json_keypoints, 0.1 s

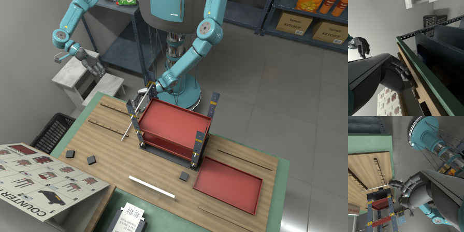R 604 -145 1024, 49 86 -15, -64 24 -73, 16, tips 15 31 124, 24 62 125, 7 62 125. L 629 64 874, 89 0 -46, 0 100 0, 15, tips 16 -33 123, 23 -65 125, 6 -63 124. Base. Camera 1089 460 1785, -46 -21 -86, -39 92 -1
{"right": {"points": [545.5, -248.0, 1042.6, 615.7, -149.1, 1037.6, 592.4, -140.5, 1011.2], "thumb": [15.5, 31.0, 124.0], "index": [23.9, 62.2, 125.0], "middle": [6.5, 62.2, 125.0]}, "left": {"points": [522.3, 63.5, 929.3, 628.6, 81.6, 873.7, 628.6, 46.1, 873.5], "thumb": [15.6, -33.4, 122.9], "index": [23.4, -64.6, 125.2], "middle": [6.4, -63.1, 124.2]}, "base": [0.0, 0.0, 0.000]}

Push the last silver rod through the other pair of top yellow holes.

{"right": {"points": [545.5, -248.1, 1042.2, 615.8, -149.2, 1037.7, 592.3, -140.5, 1011.1], "thumb": [15.6, 31.1, 124.0], "index": [23.9, 61.4, 125.0], "middle": [6.7, 62.4, 124.9]}, "left": {"points": [522.8, 63.6, 928.6, 629.0, 85.4, 873.0, 629.1, 42.5, 872.8], "thumb": [14.7, -27.6, 124.5], "index": [24.1, -65.7, 125.6], "middle": [6.2, -65.7, 125.6]}, "base": [0.1, 0.1, 0.000]}
